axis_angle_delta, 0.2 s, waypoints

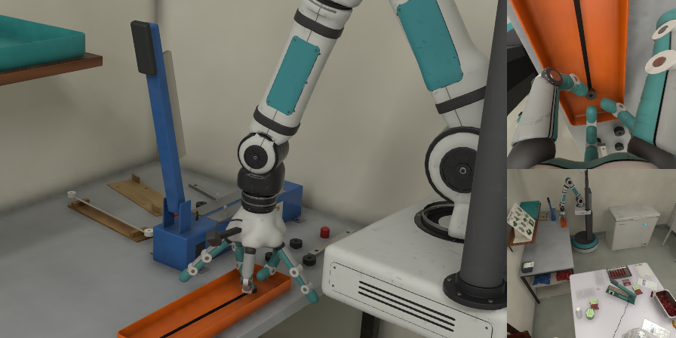R 396 89 818, 6 -1 -100, 51 -86 4, 29, tips 0 -22 133, 112 -36 130, 13 18 132, -13 18 132, -112 -37 130. Base. Camera -454 1107 1498, 61 -72 -33, -75 -66 5

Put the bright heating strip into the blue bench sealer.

position: 0.1 0.0 0.3; gripper: 2.9; thumb: 0.0 0.0 0.0; index: 0.1 0.0 -0.1; middle: 0.0 0.0 0.0; ring: 0.0 0.0 0.0; little: -0.1 0.0 0.0
base: 0.0 0.0 0.0
